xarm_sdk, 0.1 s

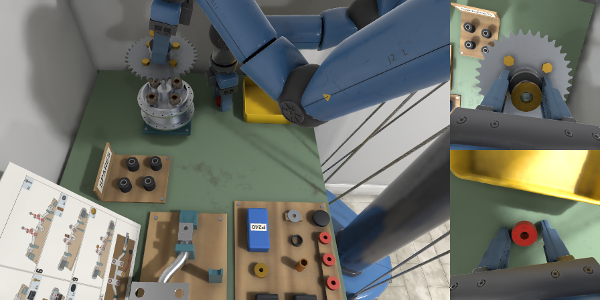R 465 -80 16, 0 0 -100, -64 76 0, 48. L 562 48 259, 23 8 -97, 32 -95 0, 48. Base. Camera 273 512 676, 16 -54 -83, -94 -33 4
right.set_servo_cartesian([464.8, -80.2, 15.7, -180.0, 0.0, -139.9])
right.set_gripper_position(437)
left.set_servo_cartesian([561.9, 47.8, 259.0, -179.9, -14.1, 18.9])
left.set_gripper_position(432)
base.move(0.0, 0.0, 0.0)

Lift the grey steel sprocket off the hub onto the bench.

right.set_servo_cartesian([463.9, -80.7, 33.1, -180.0, 0.0, -153.8])
left.set_servo_cartesian([529.9, 78.6, 254.0, -179.9, -14.3, 19.0])
left.set_gripper_position(326)
base.move(-0.1, 0.0, 0.0)
